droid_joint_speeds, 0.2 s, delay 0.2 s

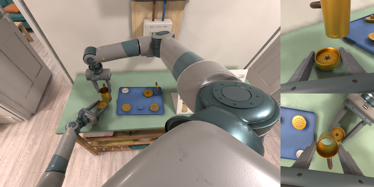R joints 73 40 -87 94 -104 83 -82, 628 -234 999, 0 0 -100, 68 73 0, 62. L joints 30 1 -49 56 -79 30 -86, 651 -197 857, 33 -89 -31, -94 -34 0, 71. Torso joints 892. Base. Head -44 52. Camera 112 -54 1610, 44 -43 -79, -69 -72 0

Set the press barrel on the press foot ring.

[-0.02, -0.09, -0.12, -0.11, -0.03, -0.11, -1.14, 0.60, 0.00, 0.00, 0.00, 0.00, 0.00, 0.00, 0.00, 0.53, 0.000, 0.000, 0.000, 0.00, 0.00, 0.00]
